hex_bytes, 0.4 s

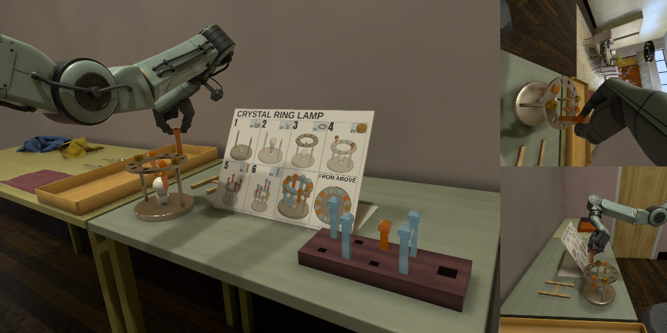R -212 171 955, -8 80 60, -99 0 -13, 5, tips 20 39 148, 21 73 150, 9 54 76, -14 52 67. Base. Camera 397, -3 29 96, 100 9 0

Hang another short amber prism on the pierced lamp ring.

84D7F887B7C783A7DFFFF800800800800800800800800800800800800800800800
